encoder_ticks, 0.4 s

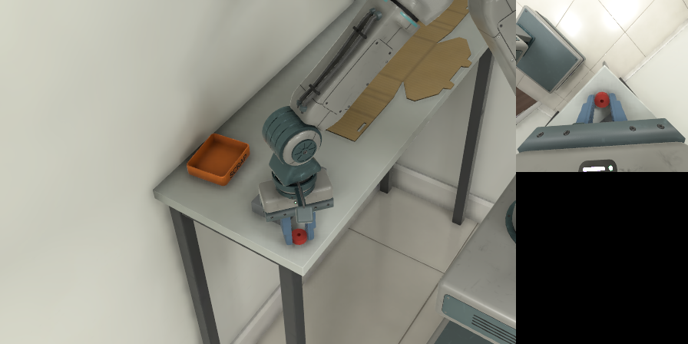R joints -6 28 44 114 -25 49 -76, 390 300 17, -1 0 -100, 63 77 -1, 26. Torso joints 371. Camera -96 917 961, 48 -52 -71, -79 -61 -8
1976,2362,2554,3341,1761,2606,1183,26,371

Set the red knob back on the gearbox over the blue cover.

1990,2346,2571,3332,1777,2629,1157,1,371
